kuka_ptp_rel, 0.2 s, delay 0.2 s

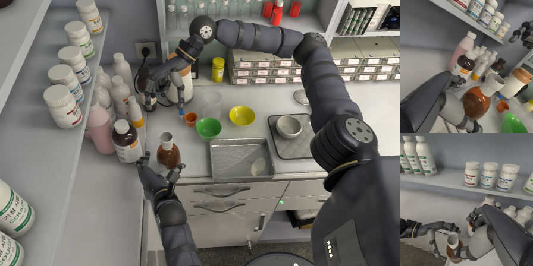R joints 105 98 -92 101 117 -61 14, 458 -437 274, 2 58 -82, 100 -4 0, 45, tips 15 7 125, 15 90 125, 6 44 75, -10 40 66, -21 39 60. L joints 63 -11 -87 65 49 -17 88, 474 -361 109, -34 -83 -44, -93 38 0, 96, tips 15 12 123, 21 -103 125, 4 -106 125, -12 -107 121, -28 -103 103. Torso joints 712. Camera 403 120 884, -5 -60 -80, -100 6 1

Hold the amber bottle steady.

R: PTP_REL {A1 0.00, A2 -0.03, A3 0.01, A4 0.02, A5 -0.04, A6 0.01, A7 0.06}
R: GRIP(28.8)
R: SET_thumb({thumb_x 0.5, thumb_y 4.6, thumb_z -0.5})
R: SET_index({index_x 0.5, index_y -5.8, index_z 0.1})
R: SET_middle({middle_x 0.0, middle_y 0.0, middle_z -1.0})
R: SET_ring({ring_x 0.0, ring_y -0.1, ring_z -1.0})
R: SET_little({little_x -0.1, little_y 0.0, little_z -1.0})
L: PTP_REL {A1 -0.59, A2 -1.99, A3 -0.29, A4 -2.56, A5 -0.04, A6 0.75, A7 -0.47}
